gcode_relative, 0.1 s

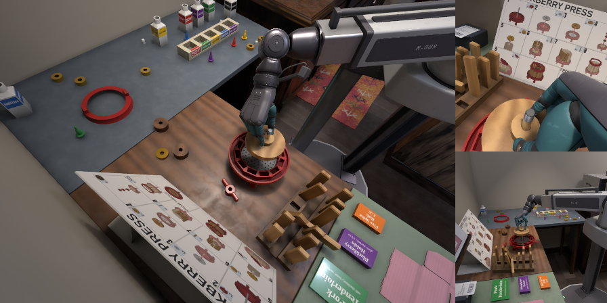R 389 -441 155, 13 42 -90, 95 -32 -1, 14, tips 15 21 122, 15 66 123, 7 33 70, -8 29 64, -17 31 57. Base. Camera 775 -471 641, -53 -9 -85, -33 94 10

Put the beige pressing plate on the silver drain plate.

G91 G1 X-0.1 Y0.2 Z-13.9 A-0.1 B0.0 C-0.2 S0.0
